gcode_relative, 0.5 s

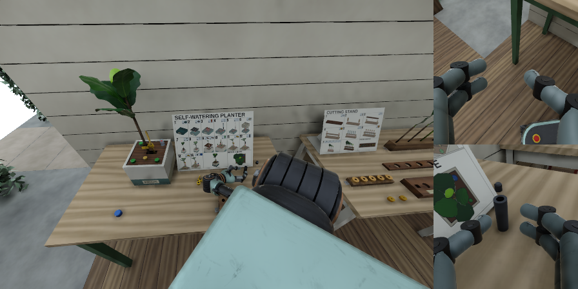R 291 -610 856, -33 -89 -31, -94 35 0, 31, tips 0 -25 145, 12 24 147, -12 24 146. L 307 243 955, 78 -6 -63, -17 -98 -11, 42, tips 0 30 146, 12 -29 147, -12 -29 146. Base. Head -56 43. Camera 97 -68 1601, 41 -60 -69, -83 -56 0

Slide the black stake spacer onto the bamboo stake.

T1 G91 G1 X-0.7 Y-23.5 Z-5.8 A0.0 B0.0 C0.0 S31.8
T2 G91 G1 X0.0 Y0.0 Z0.0 A0.0 B0.0 C0.0 S42.1
